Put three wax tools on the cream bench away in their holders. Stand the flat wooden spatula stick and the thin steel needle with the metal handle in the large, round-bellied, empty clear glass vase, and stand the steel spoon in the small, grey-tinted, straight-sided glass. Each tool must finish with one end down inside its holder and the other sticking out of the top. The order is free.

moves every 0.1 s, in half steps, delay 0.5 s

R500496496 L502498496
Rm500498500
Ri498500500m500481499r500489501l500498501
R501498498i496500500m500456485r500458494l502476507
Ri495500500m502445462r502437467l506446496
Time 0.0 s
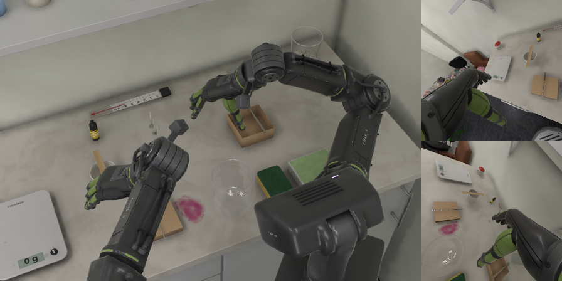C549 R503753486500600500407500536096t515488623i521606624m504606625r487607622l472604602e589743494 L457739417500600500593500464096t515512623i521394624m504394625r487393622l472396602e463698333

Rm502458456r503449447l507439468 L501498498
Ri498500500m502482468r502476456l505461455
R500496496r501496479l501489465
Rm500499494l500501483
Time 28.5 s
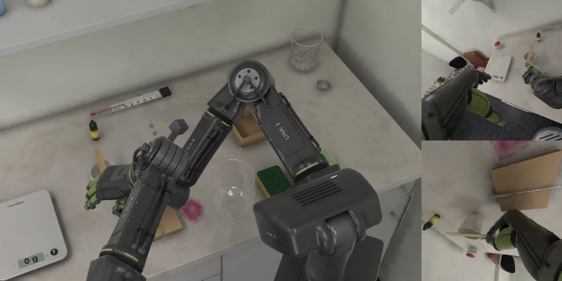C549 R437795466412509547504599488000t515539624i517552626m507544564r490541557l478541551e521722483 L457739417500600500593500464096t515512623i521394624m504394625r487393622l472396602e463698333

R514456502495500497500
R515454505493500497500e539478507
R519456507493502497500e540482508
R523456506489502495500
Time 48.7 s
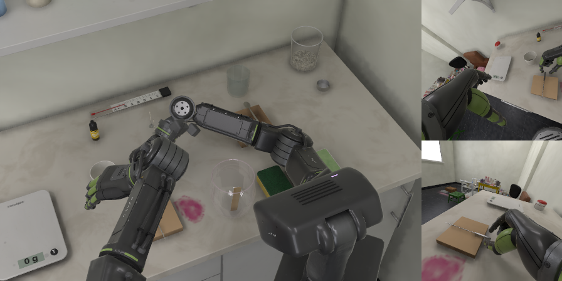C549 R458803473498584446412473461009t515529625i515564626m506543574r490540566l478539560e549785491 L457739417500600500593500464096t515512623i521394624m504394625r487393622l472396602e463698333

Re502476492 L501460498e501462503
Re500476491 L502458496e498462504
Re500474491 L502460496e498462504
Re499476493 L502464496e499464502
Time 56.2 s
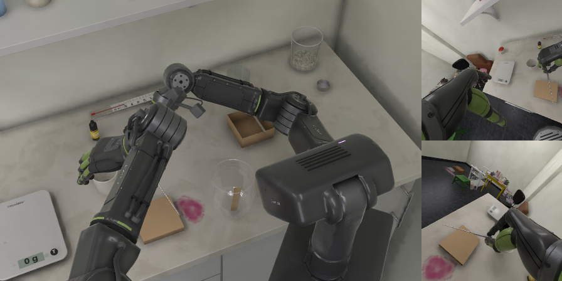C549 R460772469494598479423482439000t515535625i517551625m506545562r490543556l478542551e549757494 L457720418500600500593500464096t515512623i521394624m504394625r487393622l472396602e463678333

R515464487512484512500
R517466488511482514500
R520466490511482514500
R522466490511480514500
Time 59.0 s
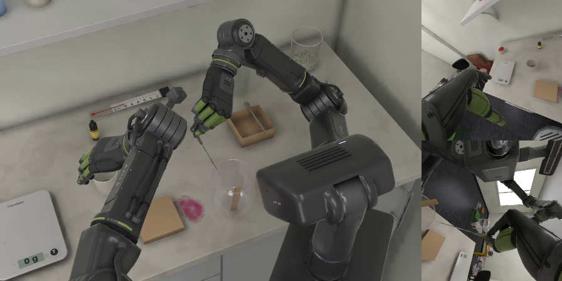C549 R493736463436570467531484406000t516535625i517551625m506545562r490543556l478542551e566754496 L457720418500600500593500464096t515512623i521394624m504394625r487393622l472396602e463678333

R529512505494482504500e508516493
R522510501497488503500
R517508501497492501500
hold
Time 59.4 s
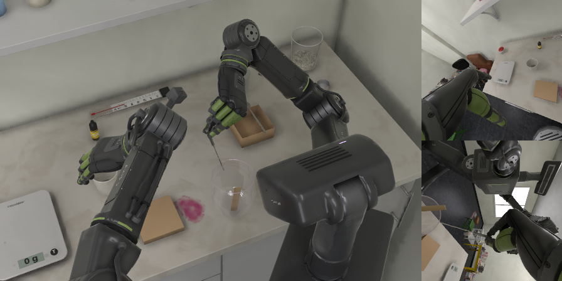C549 R501738464437562452548482414000t516535625i517551625m506545562r490543556l478542551e568760493 L457720418500600500593500464096t515512623i521394624m504394625r487393622l472396602e463678333

R503500497500498500500
hold
hold
R501502498502498501500
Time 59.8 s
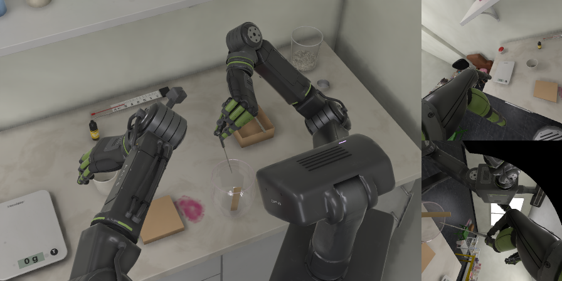C549 R506741465441558444556480420000t516535625i517551625m506545562r490543556l478542551e569763492 L457720418500600500593500464096t515512623i521394624m504394625r487393622l472396602e463678333

R500510500501498503500
R499518502500496504500
R498524504499494506500e509506495
R497532505499494506500e521498499
R497538505499494506500e525496498
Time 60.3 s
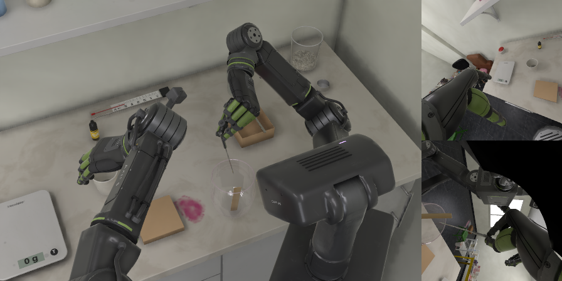C549 R506741465441558444557480420000t516535625i517551625m506545562r490543556l478542551e569763492 L457720418500600500593500464096t515512623i521394624m504394625r487393622l472396602e463678333

R500540504e525496498
R502540501501498503500e528494497
R503538499e528494497
R503538497e520502494
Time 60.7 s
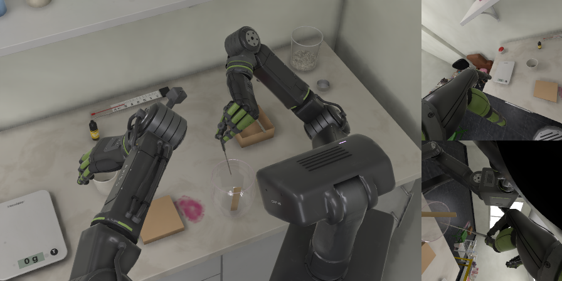C549 R505745466441556442560482422000t516535625i517551625m506545562r490543556l478542551e569765491 L457719418500600500593500464096t515512623i521394624m504394625r487393622l472396602e463678333

R503540497e513512491
R502542496e514506493
R501542498e517496497
R501540498e512500497
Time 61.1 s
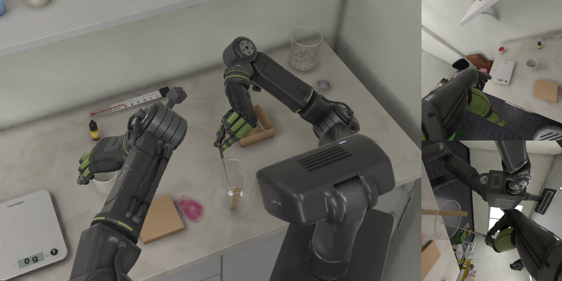C549 R505755468441553439563484424000t516535624i517551625m506545562r490543556l478542551e576764490 L457719418500600500593500464096t515512623i521394624m504394625r487393622l472396602e463678333

R501534498e507508494
R502530496
R503520497
R501512498
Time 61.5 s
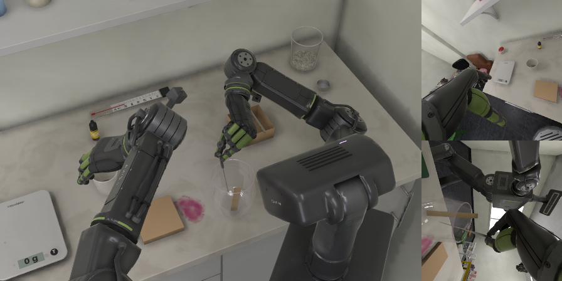C549 R505764467441553439563484424000t516535624i517551625m506545562r490543556l478542551e580765489 L457720418500600500593500464096t515512623i521394624m504394625r487393622l472396602e463678333

R501506498
hold
hold
hold
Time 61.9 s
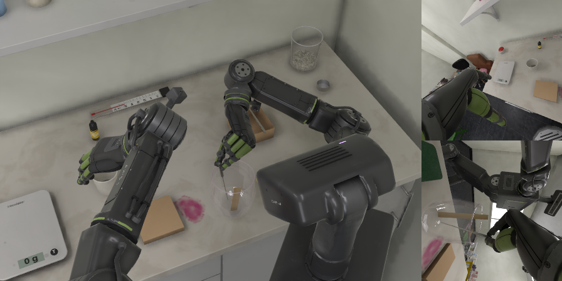C549 R505771468441553440563484424000t516535624i517551625m506545562r490543556l478542551e581766488 L457720418500600500593500464096t515512623i521394624m504394625r487393622l472396602e463678333

hold
R502498496
R502500496
hold
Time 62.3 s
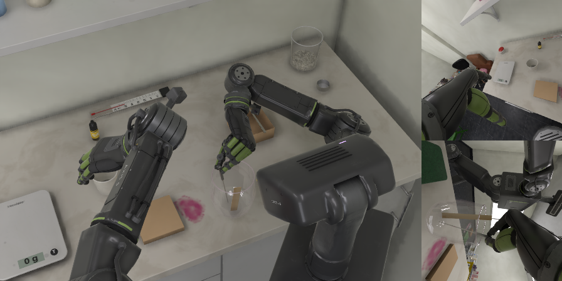C549 R505774468441554440563484424000t516536624i517552626m506545562r490543556l478542551e581767487 L457720418500600500593500464096t515512623i521394624m504394625r487393622l472396602e463678333

R501500498
R501500498t501512496i501495498
R502500496
R500500496
R500500496
R502500496
R503500497
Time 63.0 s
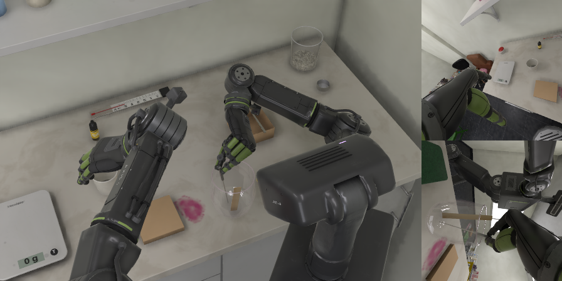C549 R505774468441554440563484424000t516536624i517552626m506545562r490543556l478542551e581768487 L457720418500600500593500464096t515512623i521394624m504394625r487393622l472396602e463678333

R503500497
R502502496
hold
R501500498
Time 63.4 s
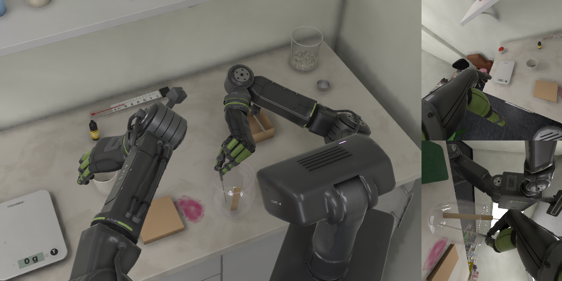C549 R505775468441554440563484424000t515536624i517552626m506545562r490543556l478542551e581768487 L457720418500600500593500464096t515512623i521394624m504394625r487393622l472396602e463678333

R501498498
hold
hold
hold
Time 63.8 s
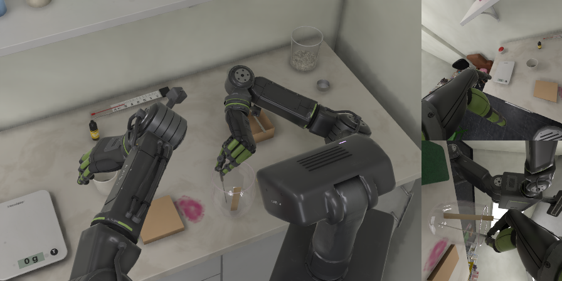C549 R505775467441553440563484424000t515536624i517552626m506545562r490543556l478542551e581768487 L457720418500600500593500464096t515512623i521394624m504394625r487393622l472396602e463678333

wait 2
R502496496
R502496496501500498500
R500494496502500496500
R501494494501500494500
R501496494502502492500
R502496492502502492500
R500496491502500492500t503512497
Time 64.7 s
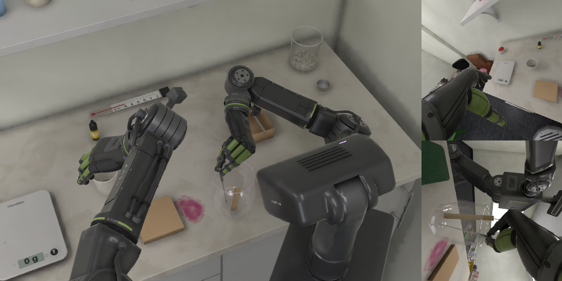C549 R505775468441554440563484424000t515536624i517552626m506545562r490543556l478542551e581768487 L457720418500600500593500464096t515512623i521394624m504394625r487393622l472396602e463678333

R500496491503500493500
R501498494503502493500
R501498494501502494500
R501498494500500496500
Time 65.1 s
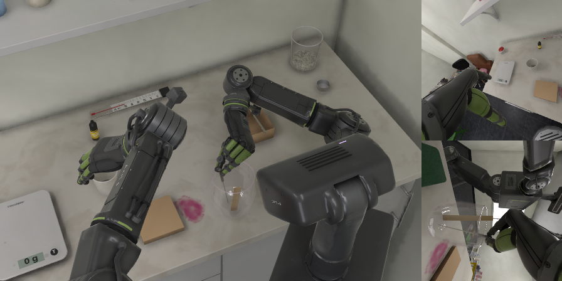C549 R505775467443557441562482423000t515536624i517552626m506545562r490543556l478542551e581767487 L457720418500600500593500464096t515512623i521394624m504394625r487393622l472396602e463678333

R502498496502500496500
hold
hold
hold
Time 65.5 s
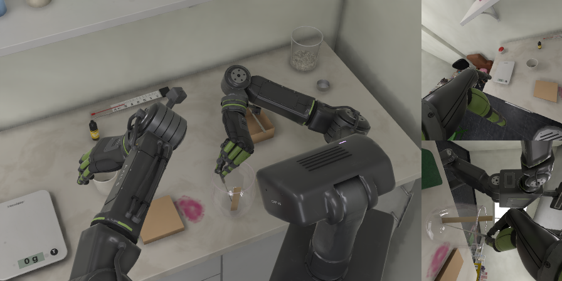C549 R505775466447562442560479423000t516536625i517552626m506545562r490543556l478542551e580766488 L457720418500600500593500464096t515512623i521394624m504394625r487393622l472396602e463678333

R502498496
R502500496
hold
R500500496
hold
R501500498
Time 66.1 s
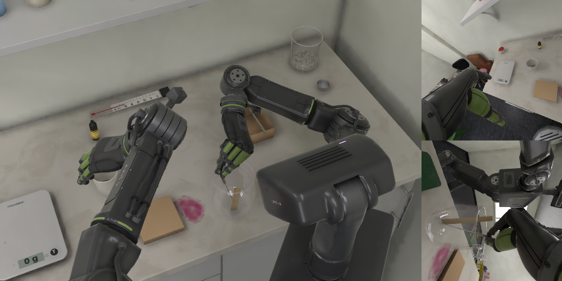C549 R505775466448563442559478423000t516536625i517552626m506545562r490543556l478542551e580765489 L457720418500600500593500464096t515512623i521394624m504394625r487393622l472396602e463678333

R503500499
R502500496
R502500496
hold
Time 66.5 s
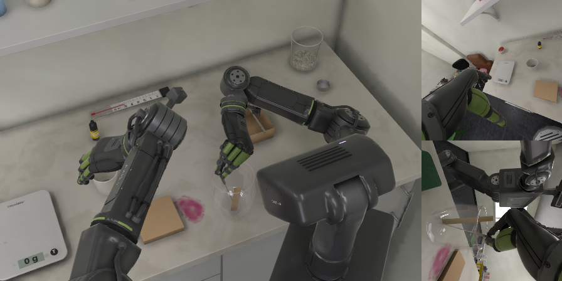C549 R505776465448563442559478423000t516536625i517552626m506545562r490543556l478542551e580765489 L457720418500600500593500464096t515512623i521394624m504394625r487393622l472396602e463678333

R502498496
hold
hold
hold
hold
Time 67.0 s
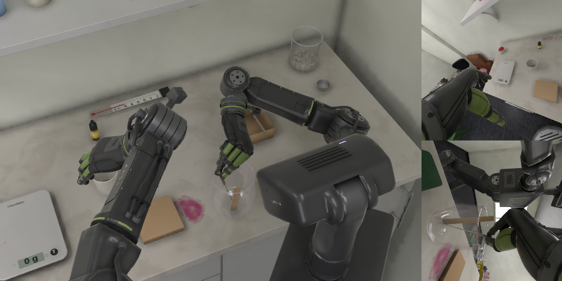C549 R505776465448563442559478423000t515536625i517552626m506545562r490543556l478542551e580766488 L457720418500600500593500464096t515512623i521394624m504394625r487393622l472396602e463678333

hold
Rt501507498i500497499
Rt500501500i500499500
Rt500498500i500502501
Rt500496500i499504501
Rt501493500i499510501m500499502r500499501l500499501
Rt501490499i498517500m500499506r500499504l501498504
Rt500496499i498513500l500499503
Rt500501499i499507499m500500505r500499507l501498505
Ri500499499m500501504l500500503
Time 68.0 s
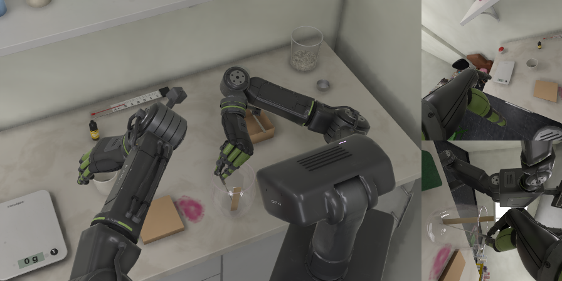C549 R505776465448563442559478423001t515533625i516553626m506545562r490543556l478542551e580766488 L457720418500600500593500464096t515512623i521394624m504394625r487393622l472396602e463678333

Rt500503500m500500502r500499505l500500503
Rm500500502r500500502l500500502
Rm500500502r500500502
Rr500500501
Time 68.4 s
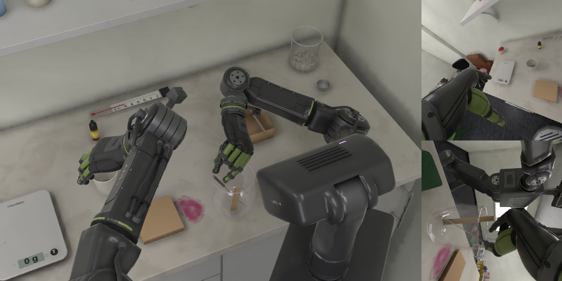C549 R505776465448563442559478423014t515527624i515567627m507544568r490541561l478540555e580766488 L457720418500600500593500464096t515512623i521394624m504394625r487393622l472396602e463678333

Rm500500502l501500501
hold
R501496498
R501494498m500499501l500499501
R503490499
R504486500
R505480498
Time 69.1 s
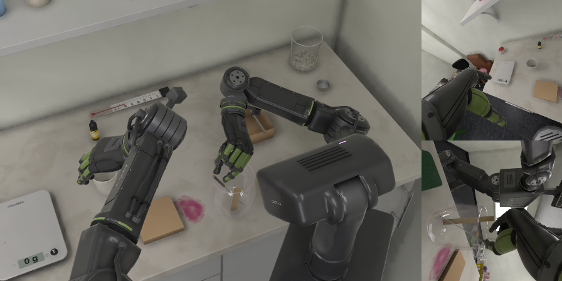C549 R505776465448563442559478423010t515530624i515565626m507544573r490540566l478540559e580766488 L457720418500600500593500464096t515512623i521394624m504394625r487393622l472396602e463678333

R507476499
R507470503
R506468505
R506466505
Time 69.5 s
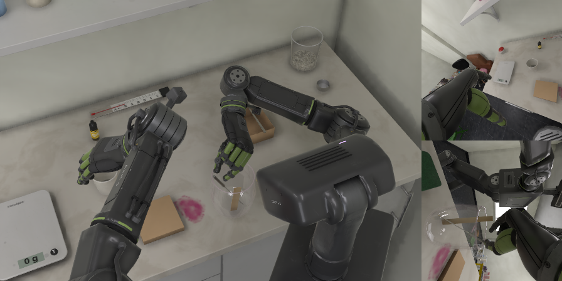C549 R505775466448563442559478422010t515530624i515565626m507543574r490540566l478539560e580765489 L457720418500600500593500464096t515512623i521394624m504394625r487393622l472396602e463678333

R507468503
R506472505
R506478505
R505484503
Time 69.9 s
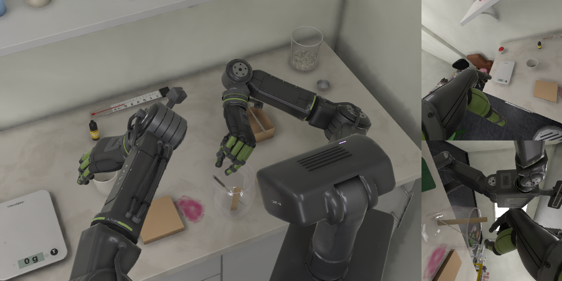C549 R506769467448563442559479422010t515530624i515565626m507543574r490540566l478539560e580763490 L457720418500600500593500464096t515512623i521394624m504394625r487393622l472396602e463678333

R504488500
hold
R501496498
hold
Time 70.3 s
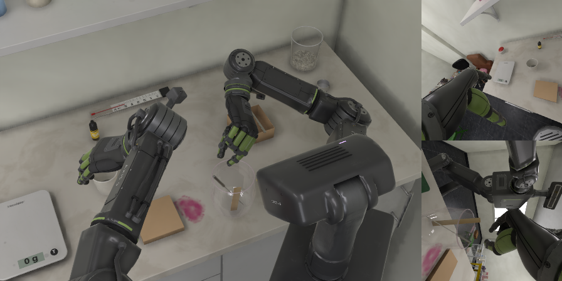C549 R508764469448563443559478422010t515530624i515565626m507543574r490540566l478539560e580760491 L457720418500600500593500464096t515512623i521394624m504394625r487393622l472396602e463678333

hold
R502500496501502498500t500501500i501496499
R503502495503506497500t500505499i501492498m500500499r500500498l501500499e512494499
R503504493506512496500t500501500i501496499m499500500r500500499l501500500
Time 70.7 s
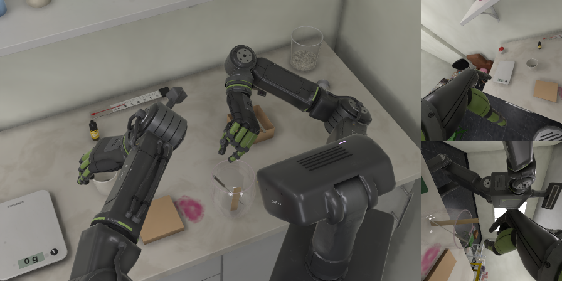C549 R508762469448563442559478423010t515530624i515565626m507543574r490540566l478539560e580760491 L457720418500600500593500464096t515512623i521394624m504394625r487393622l472396602e463678333

R505506494507514494500t500505499i500495499m500500499r500500498l500501499
R506512492508516493500t501506498i501494498m500500497r500500497l501500497
R504514491509520491500t499500500i500501500m500500501r500500501l500500501
R502516490509520491500i499505501
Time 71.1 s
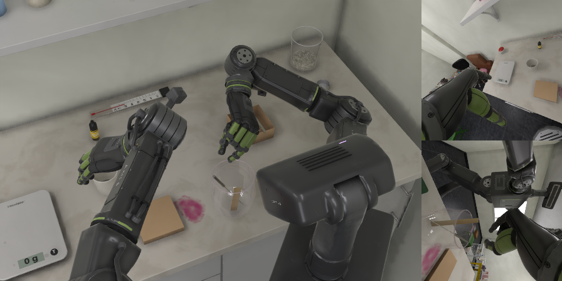C549 R508763469448563443558478422008t515530624i516562625m507543574r490540566l478539560e580760491 L457720418500600500593500464096t515512623i521394624m504394625r487393622l472396602e463678333

R502516492509520491500t499496502r500500502l500500502
R503518493509518491500r500500501
R503518493507518490500
R503518493506516492500
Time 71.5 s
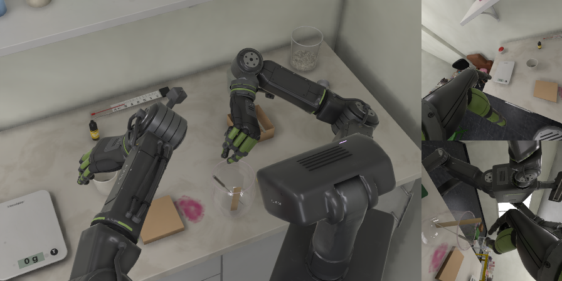C549 R509765468445569453548480415000t516536623i517555623m507543572r490540563l479539558e584760490 L457720417500600500593500464096t515512623i521394624m504394625r487393622l472396602e463678333

R503518493506516492500
R501520494506516492500e515504492
R499520493505514494500
R496518494504510495500
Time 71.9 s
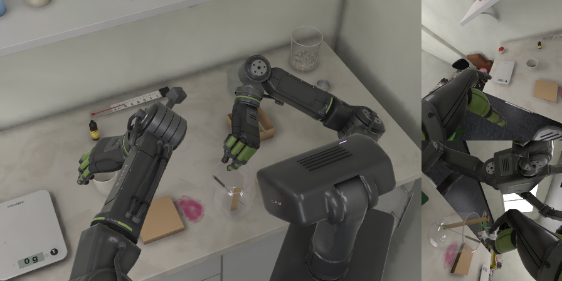C549 R509770468444575465534483408005t515532625i516561625m506543574r490540566l479539560e588763487 L457720417500600500593500464096t515512623i521394624m504394625r487393622l472396602e463678333

R494516495503508495500
R494512495503506495500
R495508496502504496500
hold
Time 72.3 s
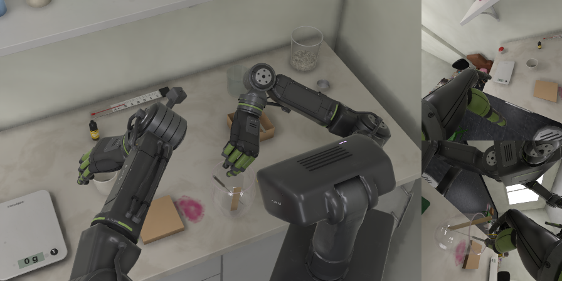C549 R509775467446580476521485403005t515532625i516561625m506543575r490540566l479539560e591765484 L457720418500600500593500464096t515512623i521394624m504394625r487393622l472396602e463678333

hold
hold
R502498496
R500500496
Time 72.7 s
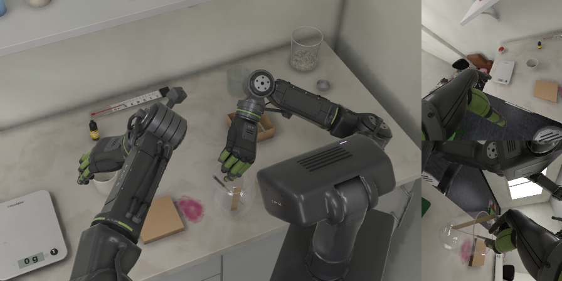C549 R508778467447583480515486402005t515532625i516561625m506543575r490540566l479539560e592766484 L457720418500600500593500464096t515512623i521394624m504394625r487393622l472396602e463678333

R498502495
R496502494
R495504496
R495504496
R494506495
R494506495
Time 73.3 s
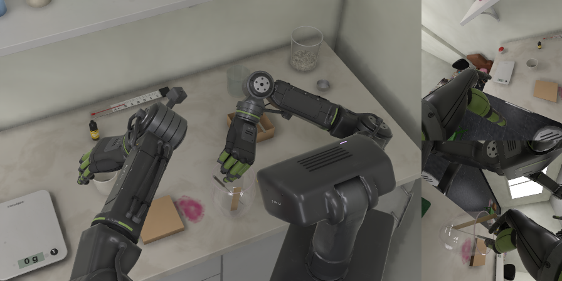C549 R507779467448583480515486402005t515532625i516561625m506543575r490540566l479539560e592766484 L457720418500600500593500464096t515512623i521394624m504394625r487393622l472396602e463678333

R495506496
R496506494
R496506494
R497504497
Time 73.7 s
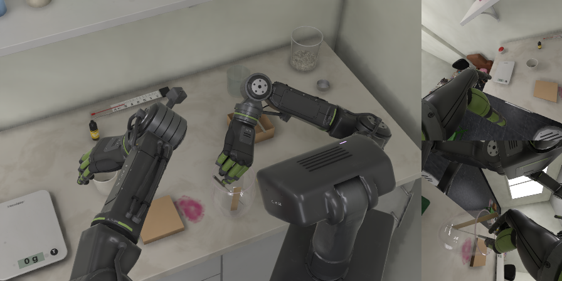C549 R506780466448583480515486402005t515532625i516561625m506543575r490540566l479539560e592766484 L457720418500600500593500464096t515512623i521394624m504394625r487393622l472396602e463678333

R497502497
hold
hold
Rt500504500i500500501
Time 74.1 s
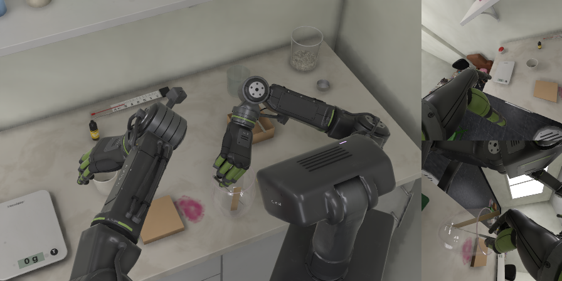C549 R505782466448583480515486402005t515532625i516561625m506543575r490540566l479539560e591766484 L457720418500600500593500464096t515512623i521394624m504394625r487393622l472396602e463678333

Rt500507500i500497501
hold
Rt500506500i501494500
Rt500506500i501493500
